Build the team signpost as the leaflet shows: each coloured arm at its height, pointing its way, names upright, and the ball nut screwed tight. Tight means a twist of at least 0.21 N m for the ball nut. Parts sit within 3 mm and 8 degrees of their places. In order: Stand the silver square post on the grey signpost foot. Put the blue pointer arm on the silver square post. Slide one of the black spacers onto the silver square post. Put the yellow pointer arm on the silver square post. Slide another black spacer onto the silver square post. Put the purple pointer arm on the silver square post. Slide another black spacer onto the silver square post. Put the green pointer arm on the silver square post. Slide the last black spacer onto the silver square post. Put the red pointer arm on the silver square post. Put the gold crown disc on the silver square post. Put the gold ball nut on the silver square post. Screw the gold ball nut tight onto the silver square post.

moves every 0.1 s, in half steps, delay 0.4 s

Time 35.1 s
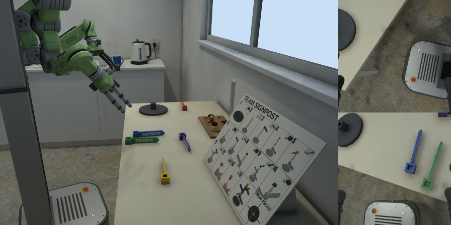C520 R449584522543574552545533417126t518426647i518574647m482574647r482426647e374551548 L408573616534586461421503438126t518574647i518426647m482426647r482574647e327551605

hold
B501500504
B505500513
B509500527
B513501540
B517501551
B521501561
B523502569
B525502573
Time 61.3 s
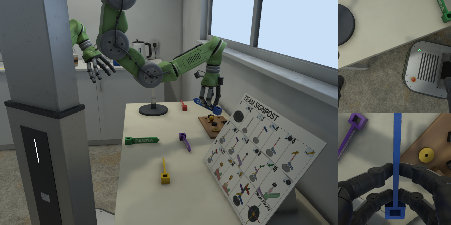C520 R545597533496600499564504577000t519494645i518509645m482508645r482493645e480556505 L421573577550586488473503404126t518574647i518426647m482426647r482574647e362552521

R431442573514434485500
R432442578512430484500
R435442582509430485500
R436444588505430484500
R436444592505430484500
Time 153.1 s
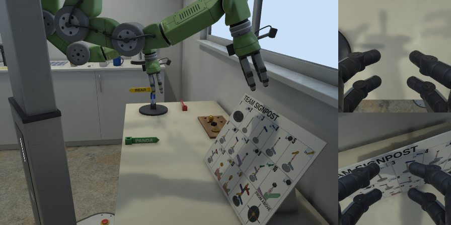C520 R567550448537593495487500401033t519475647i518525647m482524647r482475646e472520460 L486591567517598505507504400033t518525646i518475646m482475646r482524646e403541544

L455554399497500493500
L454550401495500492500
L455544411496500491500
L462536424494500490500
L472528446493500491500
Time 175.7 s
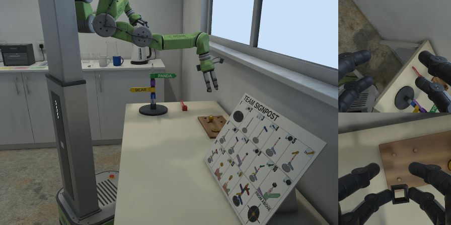C520 R557591597528595488498488401033t519475647i518525647m482523648r482490644e467526579 L455534756557581486568444453055t518536646i518464646m482464647r482536646e395508695

R435446597502458508500
R423448587502456508500
R412448578502456508500
R400450562502454508500
R393450546504452509500
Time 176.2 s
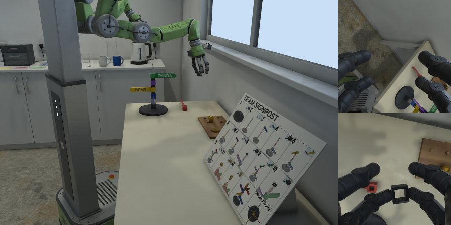C520 R545577626525597495534487407033t519475647i518525647m482523648r482490644e465522586 L455534756557581486568444453055t518536646i518464646m482464647r482536646e395508695

R385454525507448509500
R381458504507448509500
R380464479508448507500
R383468463510448506500
R387478444512444507500
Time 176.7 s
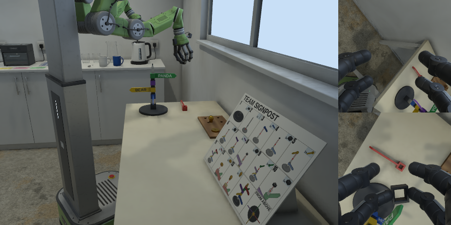C520 R519563643519598507570491429033t519475647i518525647m482523649r482490644e456519586 L454534756557581486568444453055t518536646i518464646m482464647r482536646e395508695

R396488433513442505500
R419502440514444504500
R444512453512452503500
R471516471511466502500
R489514487506478501500
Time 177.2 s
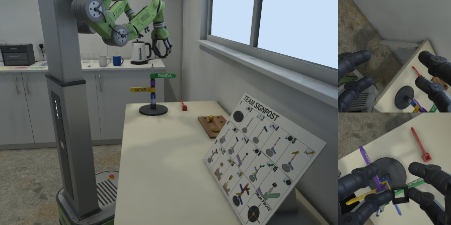C520 R488555636509597524596498471033t519475647i518525647m482524649r482490644e439525569 L454534756557581486568444453055t518536646i518464646m482464647r482536646e395508695

R496510495502488501500
R498504496
hold
hold
hold
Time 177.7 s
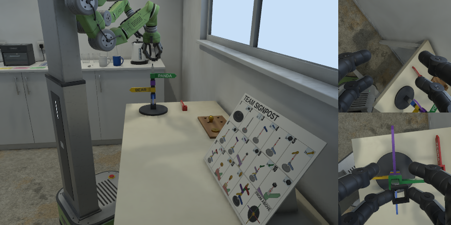C520 R478558628499594534600500504033t519475647i518525647m482524649r482490644e427529557 L455534756557581486568444453055t518536646i518464646m482464647r482536646e395508695

hold
hold
hold
R501500498
R500500496
R500500496
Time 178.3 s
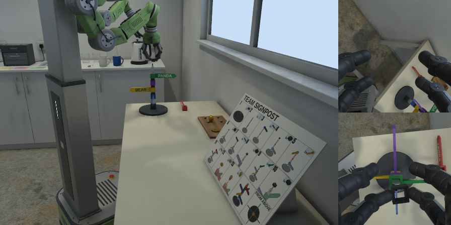C520 R477558628499594534600500505033t519475647i518525647m482524649r482490644e427529557 L455534756557581486568444453055t518536646i518464646m482464647r482536646e395508695

hold
hold
R497502498502500497500
R494504499502502492500
R489506498502506485500
R488506497502508480500
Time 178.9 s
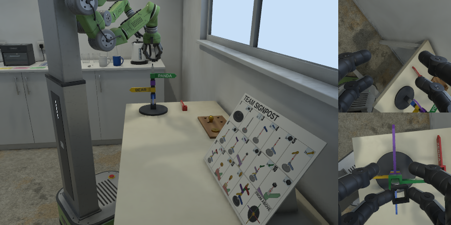C520 R478558627499594534600500505033t519475647i518525647m482524649r482490644e427529558 L455534756557581486568444453055t518536646i518464646m482464647r482536646e395508695

R490510497502506485500
R495514497502502492500
R499518497
R501520498
R498520499
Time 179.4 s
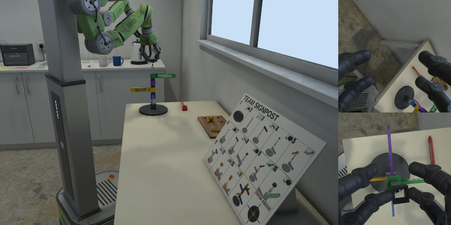C520 R476560628511593535599488500033t519475647i518525647m482524649r482490644e425532552 L455534756557581486568444453055t518536646i518464646m482464647r482536646e395508695

R498518499
R499516497
R499518495
R498528496
R499536497
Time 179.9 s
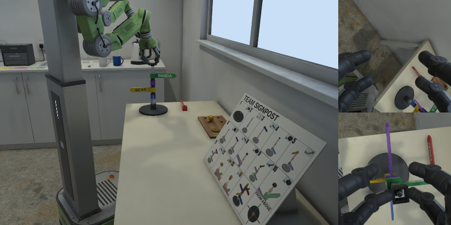C520 R476565628513593536599486500033t519475647i518525647m482524649r482490644e423534549 L455535756557581486568444453055t518536646i518464646m482464647r482536646e395508695

R501534498
R499526497
R499516497
Re509554508
Re511552509
